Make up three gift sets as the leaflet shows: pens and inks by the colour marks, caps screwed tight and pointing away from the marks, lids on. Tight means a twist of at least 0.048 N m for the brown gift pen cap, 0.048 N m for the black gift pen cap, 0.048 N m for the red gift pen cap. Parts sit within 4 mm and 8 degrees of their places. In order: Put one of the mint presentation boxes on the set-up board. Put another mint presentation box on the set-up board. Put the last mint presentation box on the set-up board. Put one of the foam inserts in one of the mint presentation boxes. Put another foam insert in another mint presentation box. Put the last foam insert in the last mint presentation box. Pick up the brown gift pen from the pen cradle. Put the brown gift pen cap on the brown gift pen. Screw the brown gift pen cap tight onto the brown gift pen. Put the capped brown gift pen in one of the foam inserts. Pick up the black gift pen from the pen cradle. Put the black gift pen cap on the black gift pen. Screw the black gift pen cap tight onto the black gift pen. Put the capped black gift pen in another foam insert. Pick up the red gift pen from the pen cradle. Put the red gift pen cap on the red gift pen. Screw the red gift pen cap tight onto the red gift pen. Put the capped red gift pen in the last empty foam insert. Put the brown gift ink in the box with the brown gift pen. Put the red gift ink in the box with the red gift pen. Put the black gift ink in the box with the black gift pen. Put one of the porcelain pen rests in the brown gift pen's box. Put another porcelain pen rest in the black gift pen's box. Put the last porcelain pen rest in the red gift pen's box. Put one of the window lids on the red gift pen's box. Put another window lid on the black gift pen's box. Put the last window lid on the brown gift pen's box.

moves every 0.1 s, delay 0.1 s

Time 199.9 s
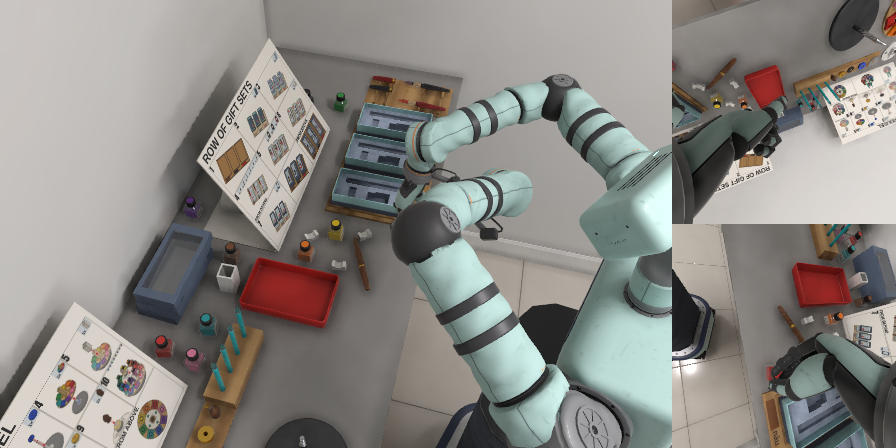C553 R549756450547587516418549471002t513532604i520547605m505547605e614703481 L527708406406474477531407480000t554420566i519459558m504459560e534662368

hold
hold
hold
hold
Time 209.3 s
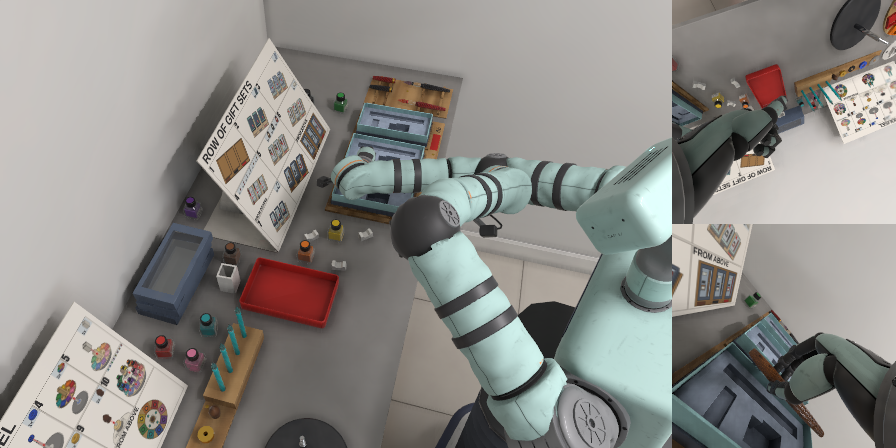C553 R522769492515595529525469592009t513528604i519551605m504549605e585730453 L527709408406474477531407481000t554420566i519459558m504459560e534662368

R501498498500497502500
R501499498501497504500t499518493
R502500497501496504500
R502500497501496503500
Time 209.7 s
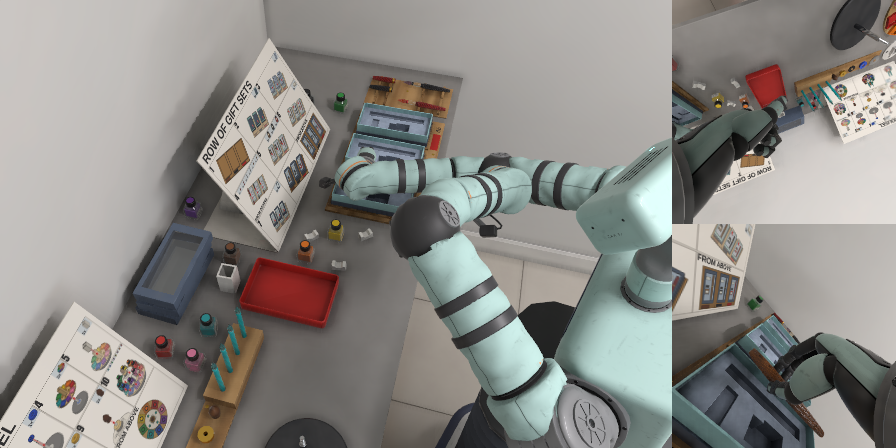C553 R522769492510595530522469592009t513528604i519551605m504549605e588731455 L527709408406474477531407481000t554420566i519459558m504459560e534662368

R501501497500497503500
R501503498500497503500
R501507498
R501509498
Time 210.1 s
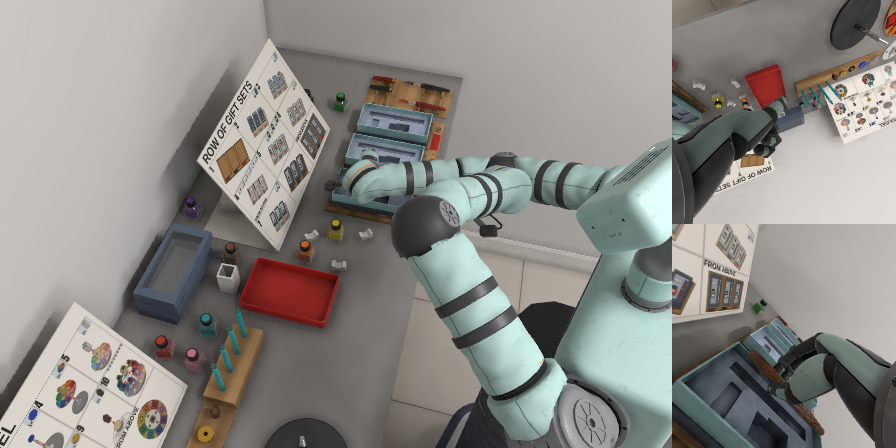C553 R522771492504595530519469593009t512528604i519551605m504549605e591733457 L527709408406474477531407481000t554420566i519459558m504459560e534662368

R500509499
R500508499
R501504498
R501501498t500513496i500494498m500492496
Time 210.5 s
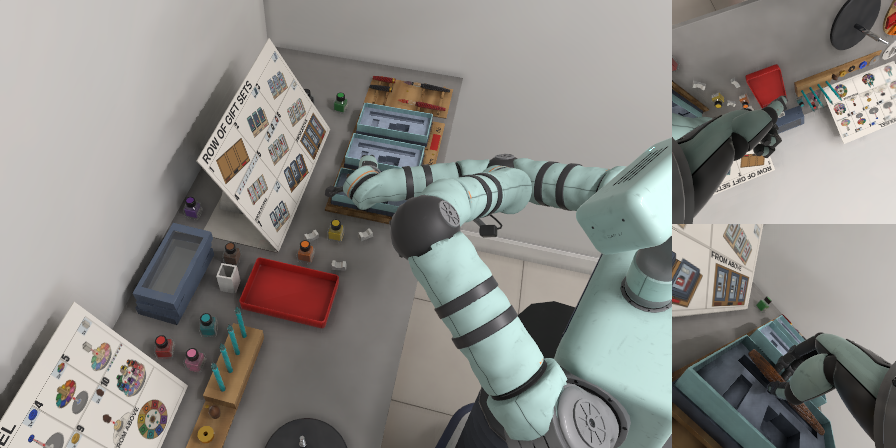C553 R522775492503595531518469593009t512528604i519551605m504549605e591734456 L527709408406474477531407481000t554420566i519459558m504459560e534662368

Rt500505499i500498500m500497499
R501499499t500499500i500501500m500501500
Rt500499500i499501500m500501500
Rt500498500i499502500m500501500
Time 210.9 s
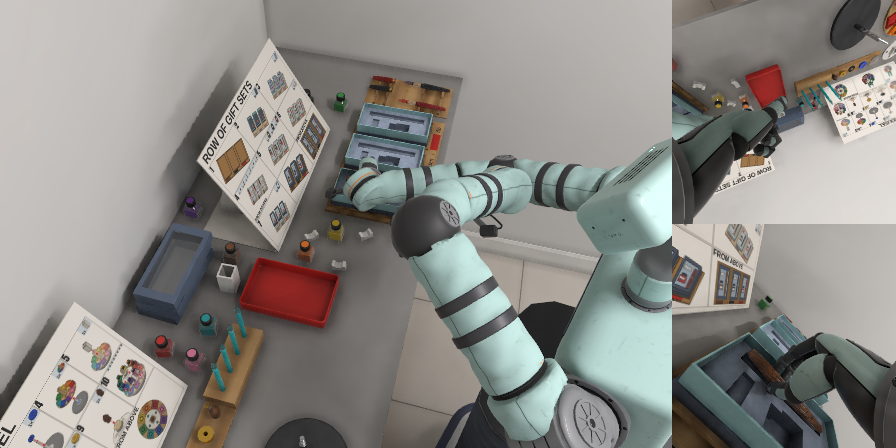C553 R522776492503595531518469593011t512527604i520552606m504551606e591735456 L527708408406473477531407481000t554420566i519459558m504459560e534662368

Rt500497500i500502500m500501499
Rt500495500i500503500m500502499
hold
Rt500494501i500501500
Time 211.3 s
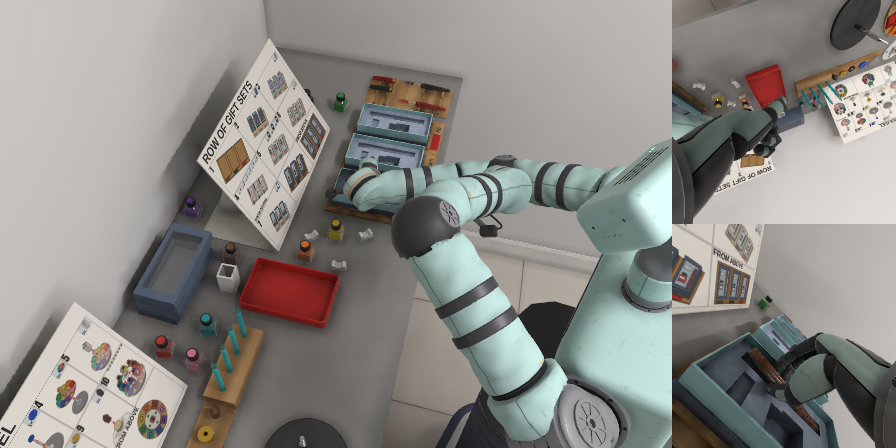C553 R522776492503595530518469593014t512527604i519555606m504553605e591735456 L527709408406474477531407481000t554420566i519459558m504459560e534662368

Rt500494501i500499500
Rt500494501
Rt500493501
R501499498
Rt500493501
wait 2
R501497498t499493501
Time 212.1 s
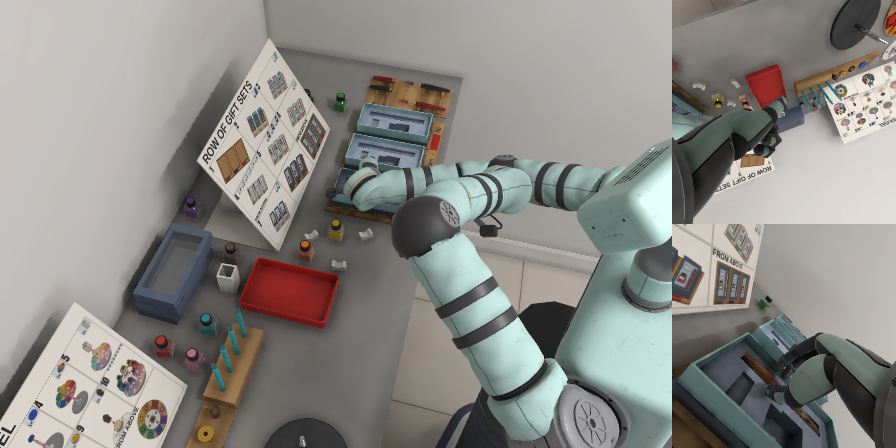C553 R522776492503595531518469593017t513524604i519554606m504554605e591735456 L527709408406473477531407481000t554420566i519459558m504459560e534662368

R501493498
R502484499
R504474499t500502500i500501500m500501500
R512467499499499500500t501505500i501501500m501501500e510497511
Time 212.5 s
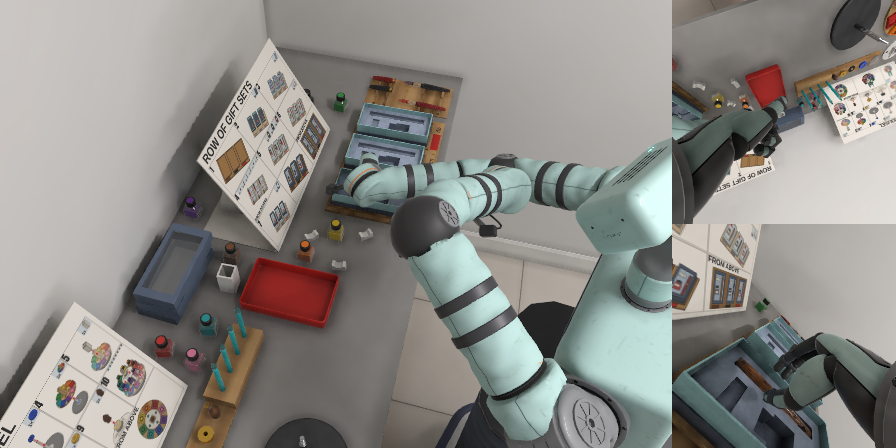C553 R522772492503595530518470593024t512518605i519554606m504554605e592735457 L527709408406474477531407481000t554420566i519459558m504459560e534662368

R521463500497499500500e517502514
R532464500495498500500e523514509
R540466501494498500500m500501500e525529496
R545466503494498500500t500501500e518537482
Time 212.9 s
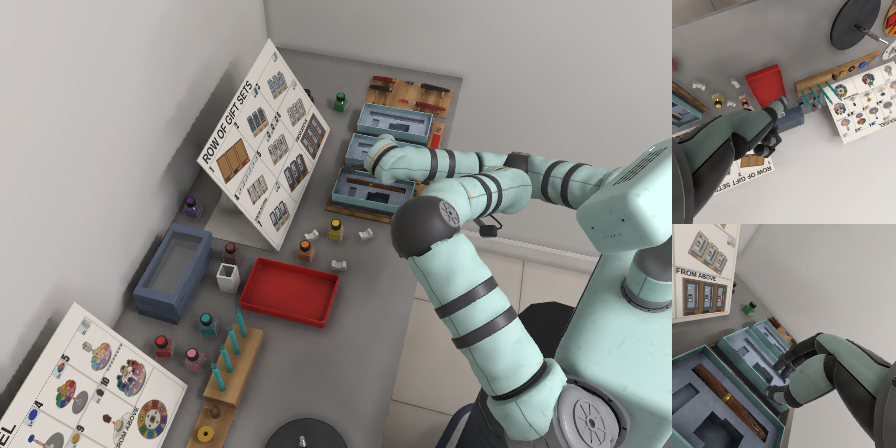C553 R535755492501597524515477596020t513523605i520555606m505555605e602741461 L527708408406473477531407481000t554420566i519459558m504459560e534661368

R547468503494498500500e507538467
R549471503494498499500e496531460
R551473503494498498500e489520462
R551474503494498498500e483509468
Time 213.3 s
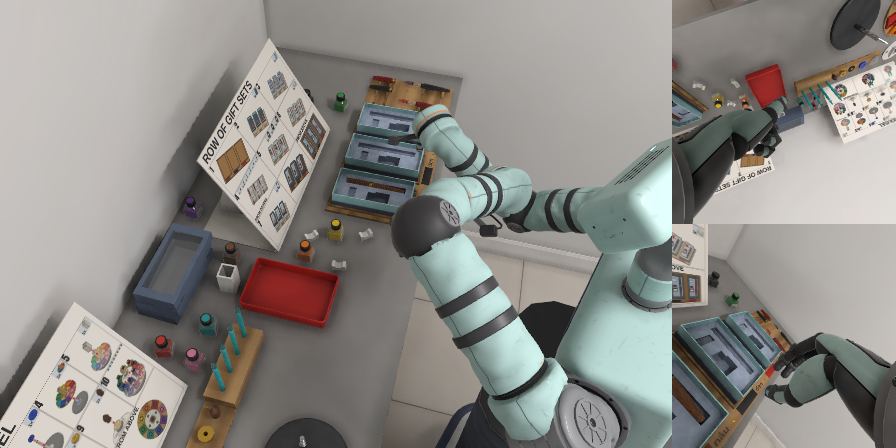C553 R554743493499599515511486598019t513523605i520555606m505556605e604753449 L527708408406473477531407481000t554420566i519459558m504459560e534662368

R551475503494498498500e478499474
R549478503494498498500e476492481
R545482502494498498500e477487488
R534487501495499498500e483487494
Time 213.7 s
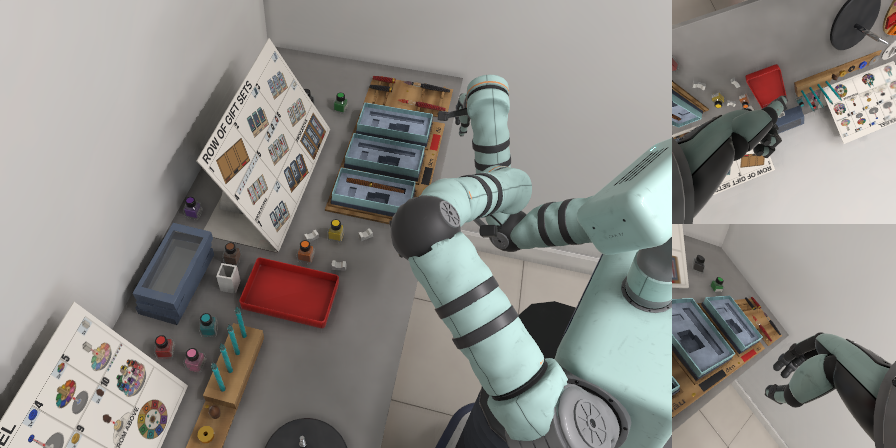C553 R576734495499600505507496600019t513523605i520555606m505556605e595754437 L527709408406473477531407481000t554420566i519459558m504459560e534662368

R522492500497499498500e489491498
R510495499e495496500
Re499499501
R500497498500500500500
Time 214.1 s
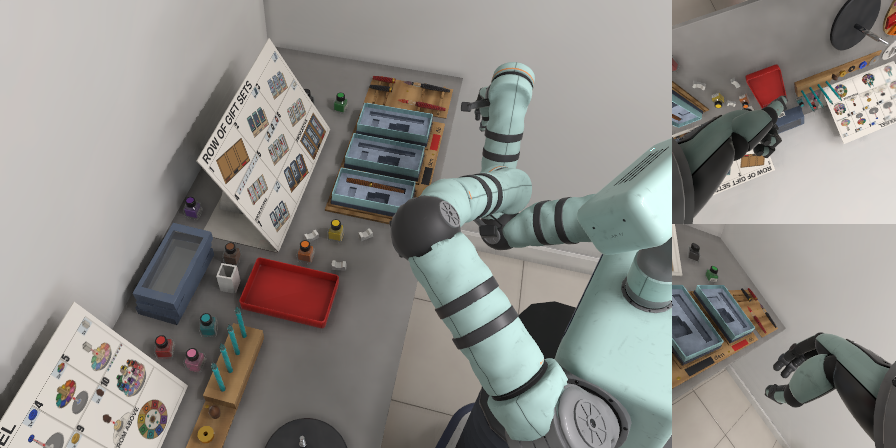C553 R584731495500600500506500600019t513523605i520555606m505556605e589750436 L527709408406473477531407481000t554420566i519459558m504459560e534662368

hold
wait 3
R500498499
R499498499
hold
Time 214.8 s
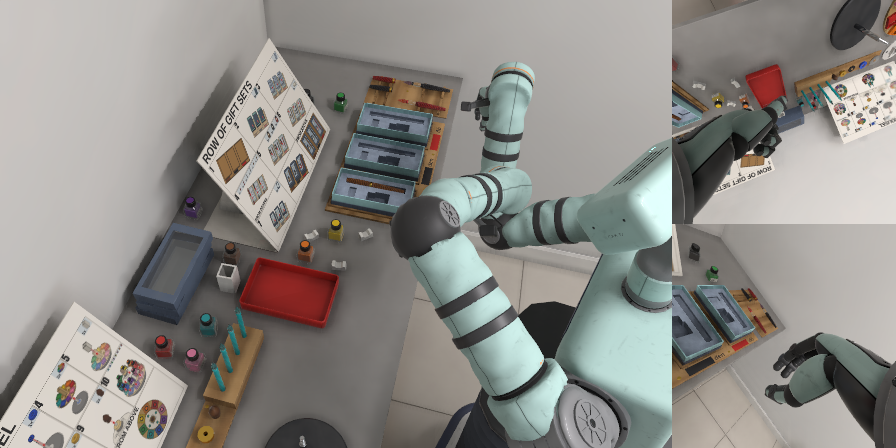C553 R584731495500600500506500600019t513523605i520555606m505556605e589750436 L527709408406473477531407481000t554420566i519459558m504459560e534662368

R500498499
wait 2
Rt500499500i500502500m500499500
Rt500492501i499510502m500494497
Rt500480501i498522501m499485481
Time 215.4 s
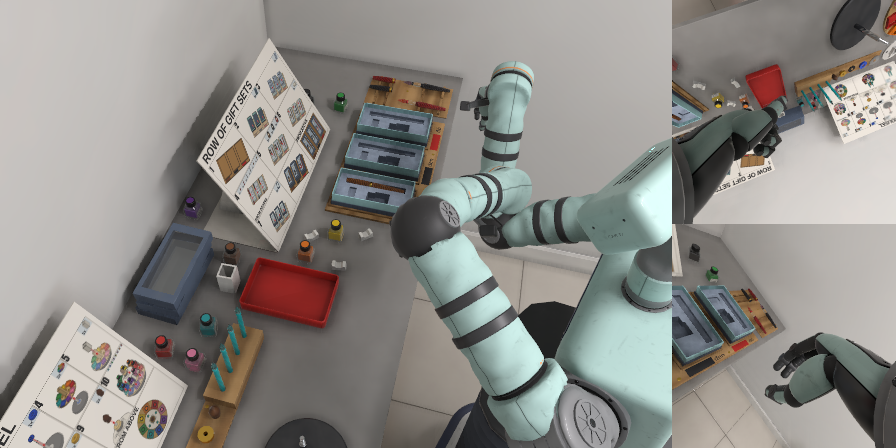C553 R584731495500600500506500600020t513523605i520556606m505555605e589750436 L527709408406473477531407481000t554420566i519459558m504459560e534662368

Rt500472500i495526500m500483468
Rt500474498i496524497m501488467
Rt500483497i495514497m501496477
Rm500500489
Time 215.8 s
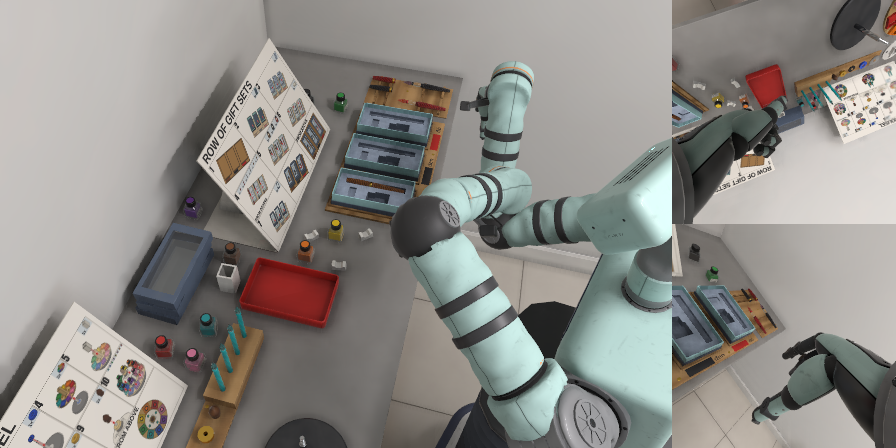C553 R584731495500600500506500600053t513495605i516585605m505537571e589750436 L527709408406473477531407481000t554420566i519459558m504459560e534662368

Rm500500494
hold
B501498502
B504490507
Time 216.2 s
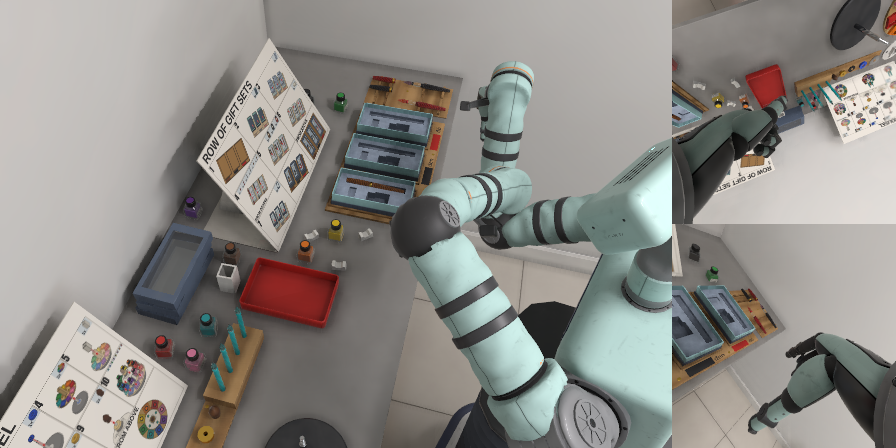C553 R583731495500600500506500600060t513490603i513588604m505537562e589750436 L527708407406474477531407481000t554420566i519459558m504459560e534662368

B509479515
B514468522
B518458528
B521451534
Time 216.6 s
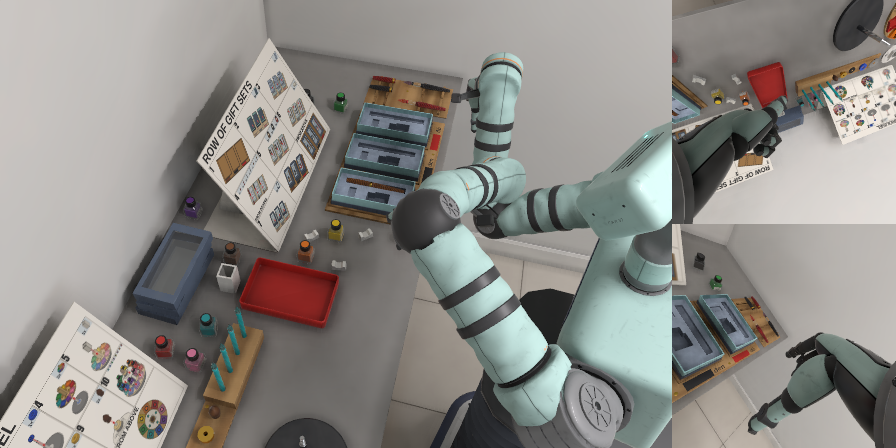C553 R576731506500600501499499600060t513490603i513588604m505537562e586750448 L525709415408474471532407483000t554420566i519459558m504459560e536662377

B524446538
B526443540
B526443541
B525444540
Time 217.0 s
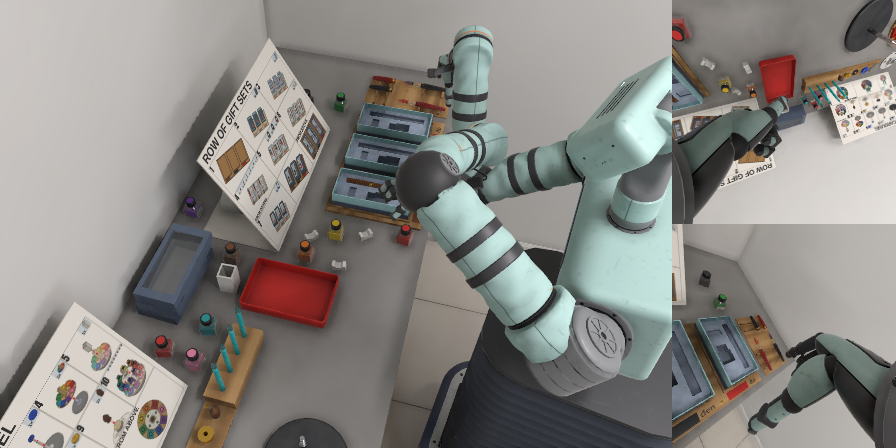C553 R562731527500600500487500599060t513490603i513588604m505537562e578750470 L522709431412473460534407487000t554420566i519459558m504459560e537662393

B524447537
B521452533
B517460528
B513470521
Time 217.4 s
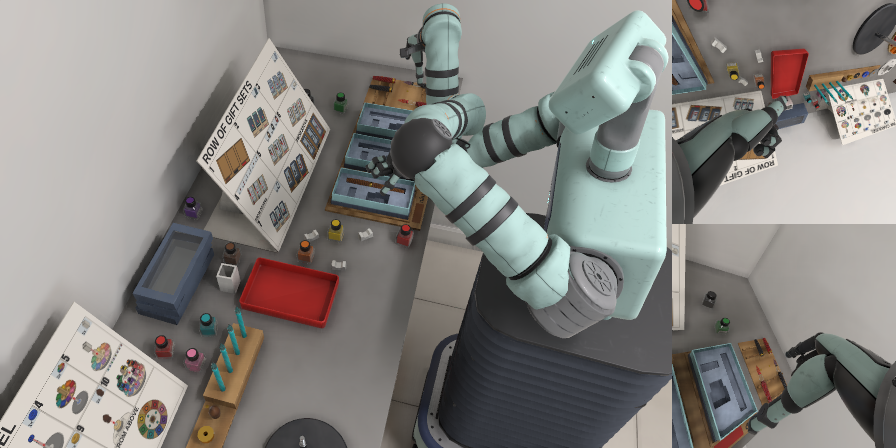C553 R549732542500600500478500598060t513490603i513588604m505537562e571750484 L518709443416473452535407491000t554420566i519459558m504459560e536662404

B508480513
B504491506
hold
hold
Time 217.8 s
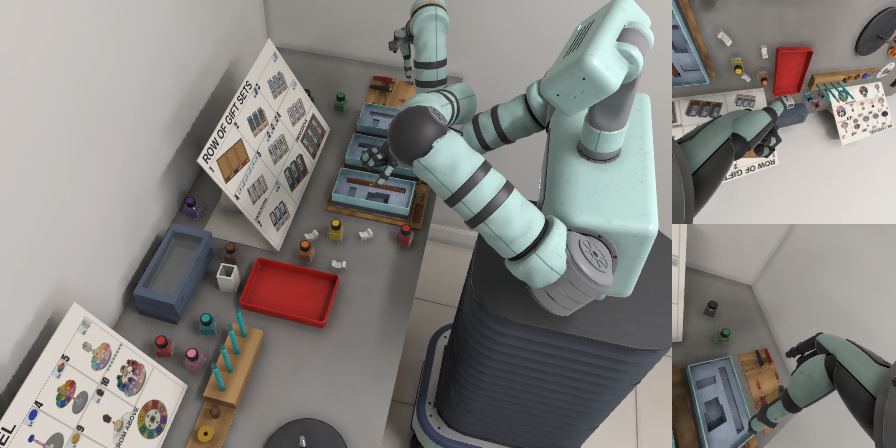C553 R543731547500600500474500597060t513490603i513588604m505537562e567749491 L516708446418473449535407492000t554420566i519459558m504459560e536661410

hold
hold
hold
hold
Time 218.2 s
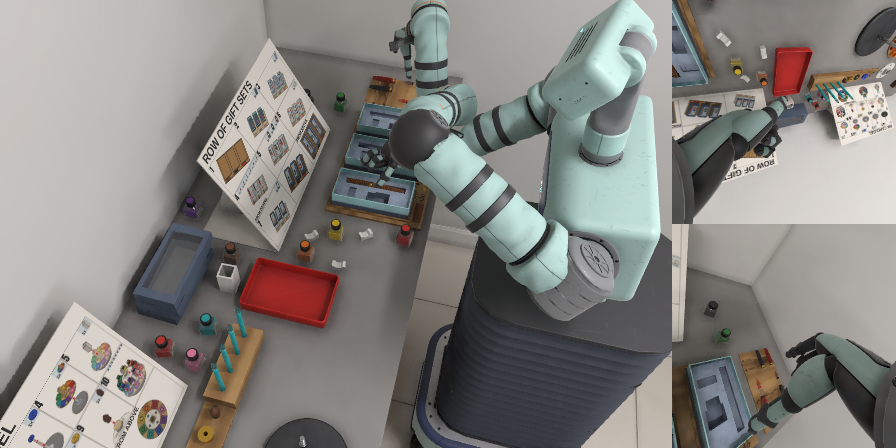C553 R543731547500600500475500597060t513490603i513588604m505537562e567750492 L517709446418474449535407492000t554420566i519459558m504459560e536662410

hold
hold
R504503503501502498500t500509501i499495501
R508510511501504496500t500515501i499489501e508507507
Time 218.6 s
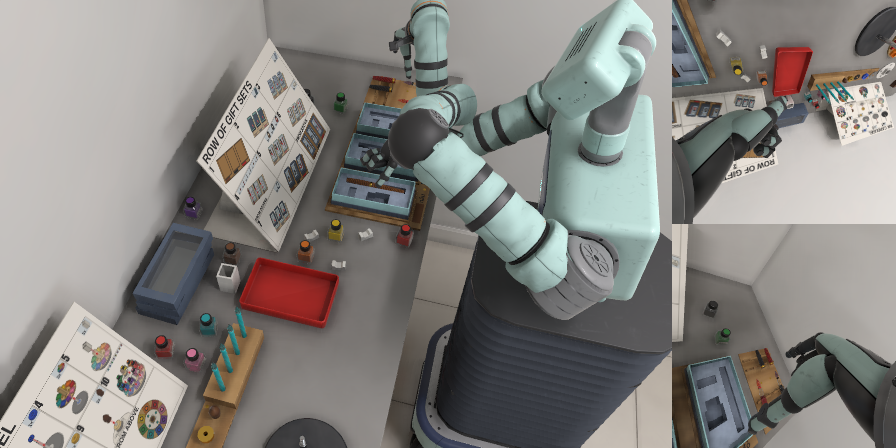C553 R544732547501600501476500597058t513491604i513587605m505537562e568750493 L516708446418474449535407491000t554420566i519459558m504459560e536662410

R513520520501507492500t500515501i500488501e513511510 L501499500
R517528527502510489500t500512500i500491500
R519533531502512488500t500512500i500491499
R520535532502512487500t500513500i500490500
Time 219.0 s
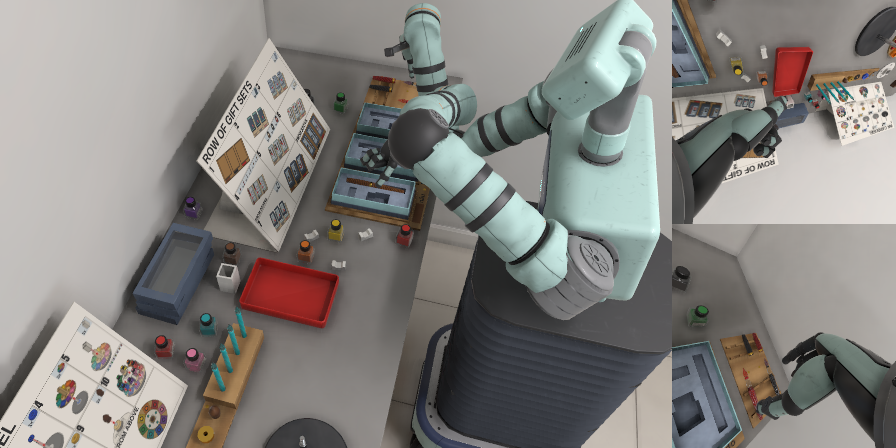C553 R551744559516599501490501599034t513508605i513573606m505537562e576756499 L517709446418474449535407492000t554420566i519459558m504459560e536662410

R520536533502512487500t500512500i500490500
R519537533501513487500i500488500
R519537533500512486500t500502499i500495499
R520537533499512487500t500499500i500497500e519500526
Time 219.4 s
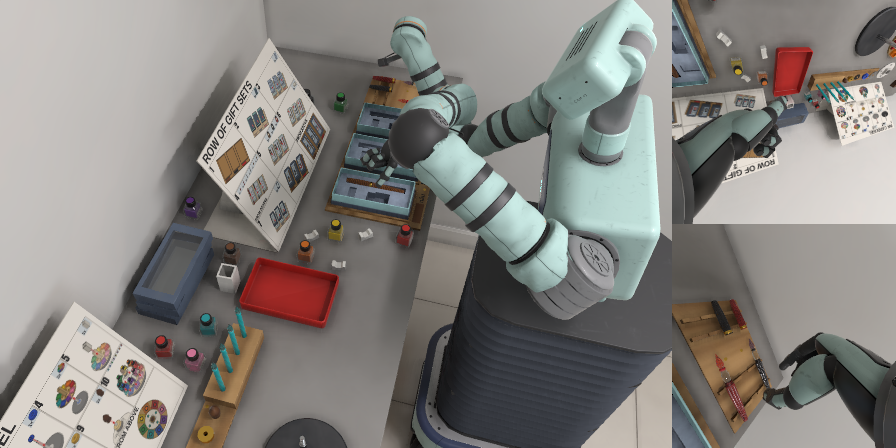C553 R560761574537593496509501600016t513519604i513560605m505536562e586760509 L517709446418474449535407491000t554420566i519459558m504459560e536662410

R519535532499512488500t500500499i500497500
R517531530499510489500t500508499i501490499m500500499
R513523522499507492500t500501500i500498500m500500501
R509514513500505495500t500502500i500496499m500500501
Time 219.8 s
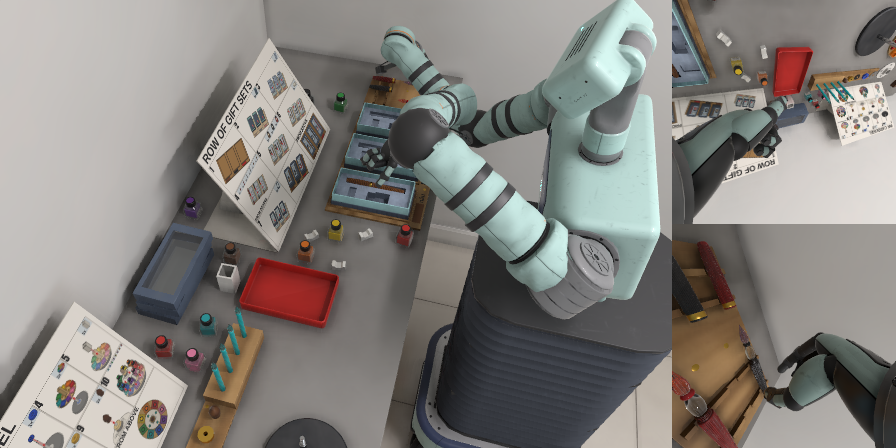C553 R567774586550586487524501597011t513522604i513555605m505536562e590758517 L517709446418474449535407492000t554420566i519459558m504459560e536662410

R505505505t500498501i500503501m500500501
Ri500502500
hold
hold
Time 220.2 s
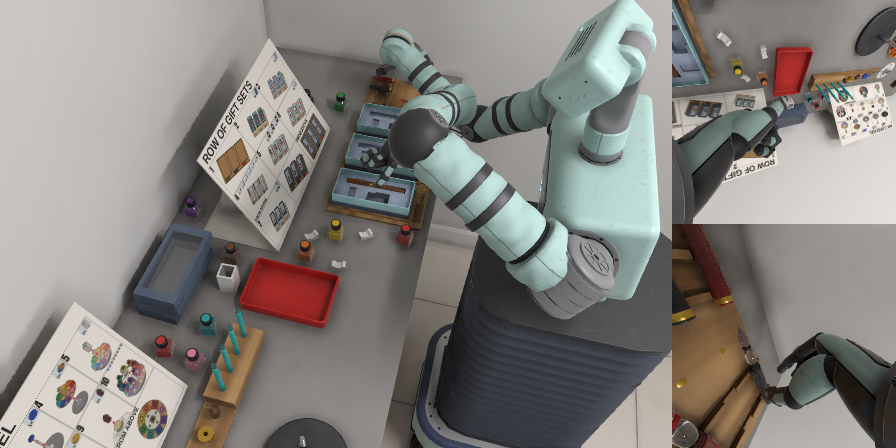C553 R569777588552584486527500596013t513521605i513557605m505536563e591757520 L517709446418474449535407491000t554420566i519459558m504459560e536662410

R499502499
R499507500499500500500
R499511500
R499512500
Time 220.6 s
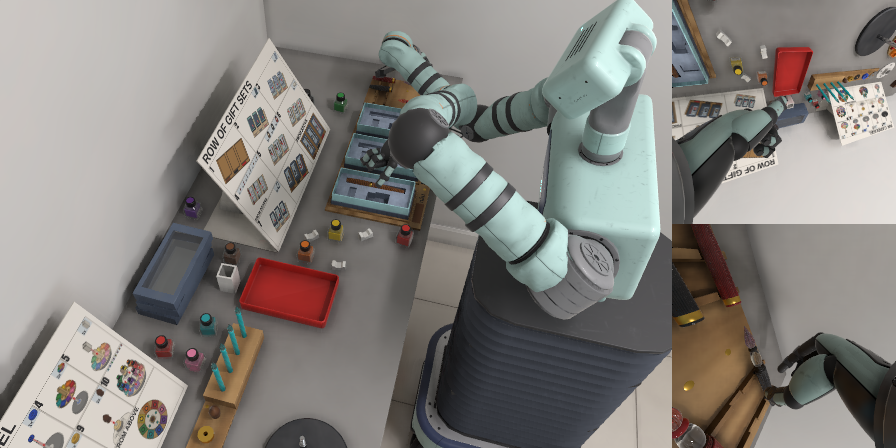C553 R569779589553584485527500596013t513521605i513558605m505536563e591757520 L517709446418474449535407492000t554420566i519459558m504459560e536662410

R500509499
R501505499
hold
R501499499
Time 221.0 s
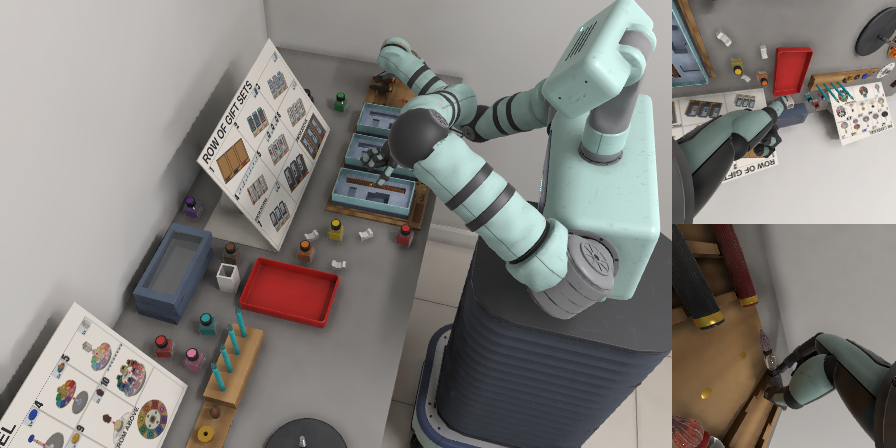C553 R568784589553584485527501596013t513521605i513558605m505536563e592757520 L517709446418474449535407492000t554420566i519459558m504459560e536662410

Rt500504500i499498500
Rt500506500i500496500
Rt500506500i500496500
Rt500505500i500496500
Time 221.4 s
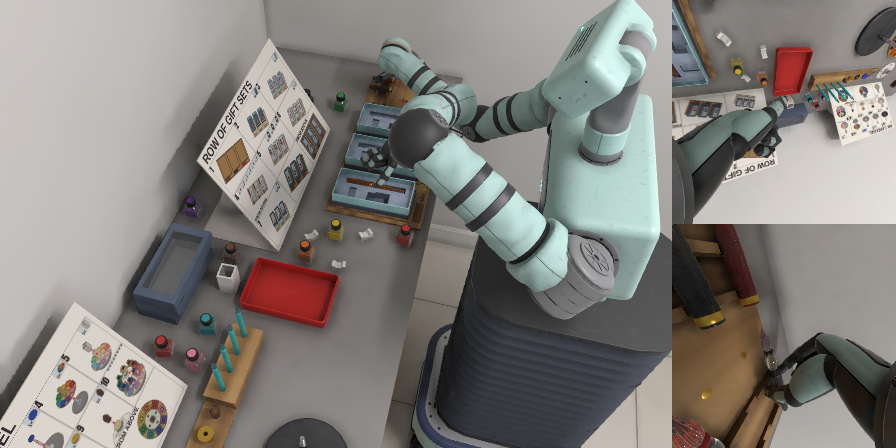C553 R568784589552584485527501596009t513525605i513555605m505536563e592757521 L517709446418474449535407492000t554420566i519459558m504459560e536662410

Rt500505500i500496500
Rt500505500i500496500
Rt500501500i500499500
Rt501506498i501494498m500500499
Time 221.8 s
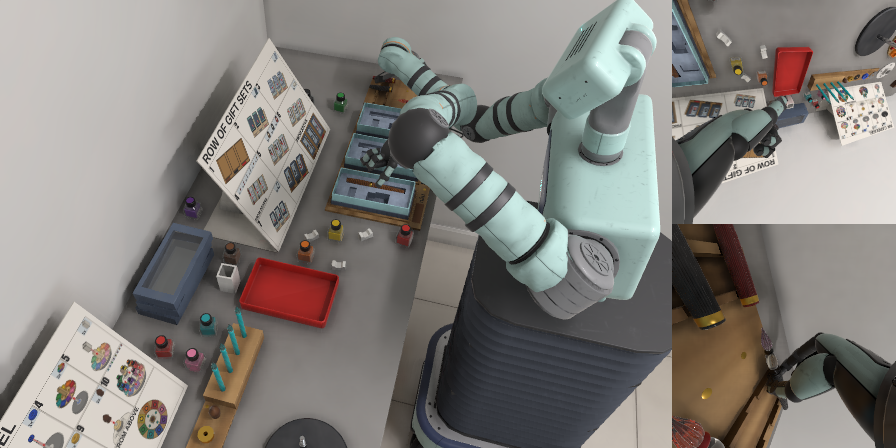C553 R568784589552584485527501596004t513528605i513553606m505536563e592757520 L517709446418474449535407492000t554420566i519459558m504459560e536662410

Rt501512496i502489496m500500497
Rt501515494i502486495
Rm500500497
Rt501515494i502486495m500500497
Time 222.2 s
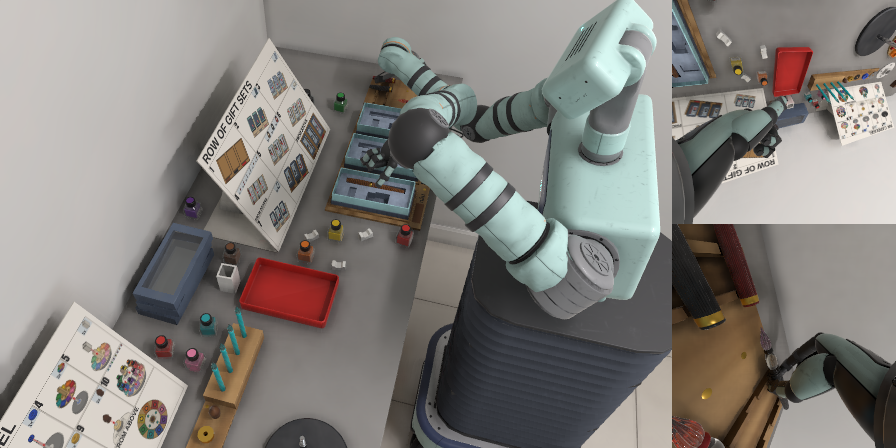C553 R568784589552584485527501596002t513530604i513551605m505537560e592757520 L517709446418473449535407492000t554420566i519459558m504459560e536662410

hold
Rm500500497
hold
R501497498
R501495498m500500498
R501491499
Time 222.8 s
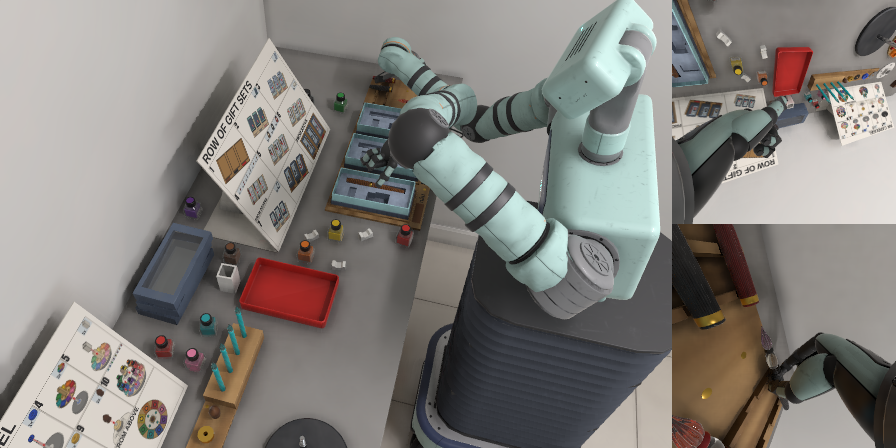C553 R568784589552584485527501596001t513530604i513551605m505537556e592757520 L517709446418474449535407492000t554420566i519459558m504459560e536662410

R501482499
R501474498501499500500m500500498 Li500499503m500499503
R500466498501499501500
R498460497502499502500e491493503 L500499499501501501500i500498505m500497505
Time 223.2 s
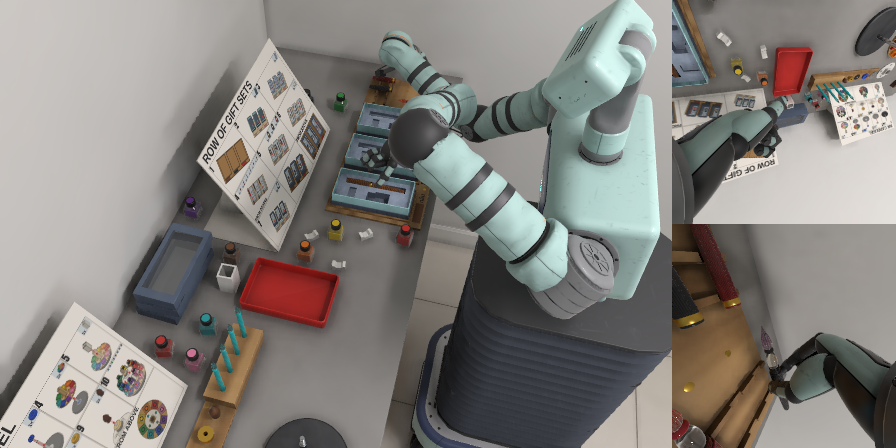C553 R568777589552584486526500597001t513530604i513551605m505537554e591757520 L516709446418473449535407492000t554420566i519459558m504459561e536662410

R492463494506499507500e493496500 L498501500503502502500i500493513m500492514e499502500
R485470492510498512500 L497502501504503503500i500491516m500490518
R479476489513497517500 L495503502506504505500i500492514m500491516
R474481485515495520500 L493505503507505506500i500492509m500491510e496506499
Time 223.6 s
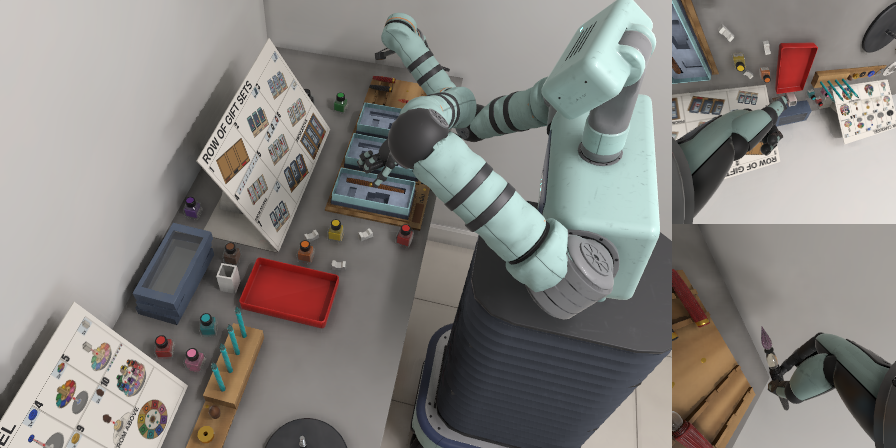C553 R564763587543590495524494597001t513530604i513551605m505537553e588756519 L515709447417473450538408487000t554420566i519454571m504453575e536662410

R472482482516494522500 L493505503507506507500e497504499
R472482479514493524500 L493505504507506507500e497504499
R471481477512492525500 L493506504507506506500e498504500
R470481475511491525500 L493506504508506506500e498504500
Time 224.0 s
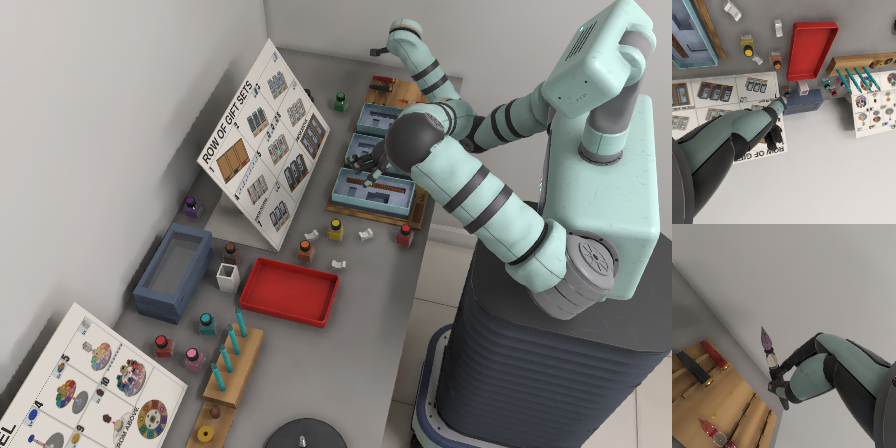C553 R551755581510598519520479596001t513530604i513551605m505537553e590760513 L512712449417470454545415474000t554420566i519446580m504445584e535663410

R470481471509489525500 L493505504508506506500e498502499
R470480468507488525500 L493505503507506506500
R470480465504487525500e510508491 L493506503507506507500
R471480462502486525500e511507493 L492506504508506507500
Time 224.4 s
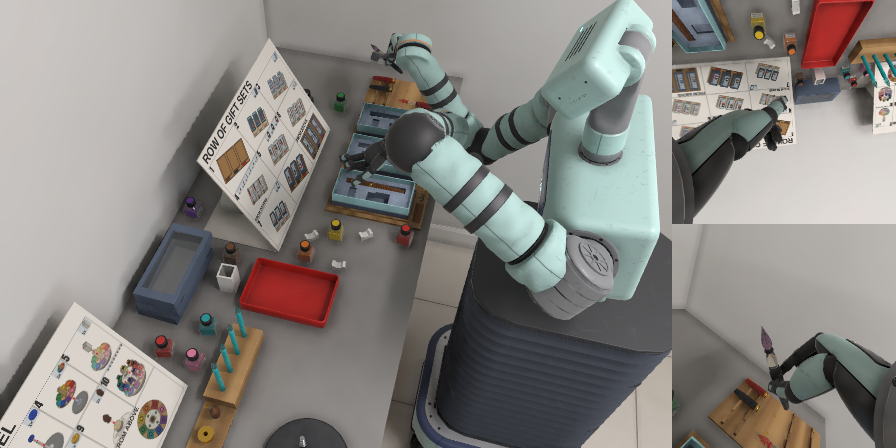C553 R534746567465588531513471595001t513530604i513551605m505537553e595766507 L508715452416466458551424459000t554420566i519446580m504444584e534666411

R473480460501485524500 L492505504508506506500
R475481458499484524500e514506498 L493505503507506506500
R477481455497483523500e516505505 L493506503507506507500
R480482454495482521500e513504501 L494506504507506507500
